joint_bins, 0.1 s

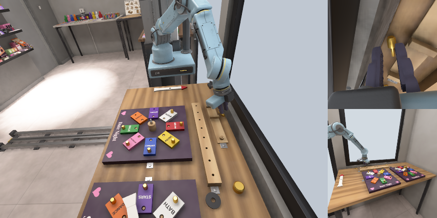R joints -24 56 -5 80 15 45 -41, 639 268 23, 5 25 -97, 51 -84 -19, 17. Torso joints 511. Base. Camera 1169 35 471, -78 -6 -62, 1 99 -10

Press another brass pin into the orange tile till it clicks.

128 128 128 128 128 128 128 60 128 128 128 128
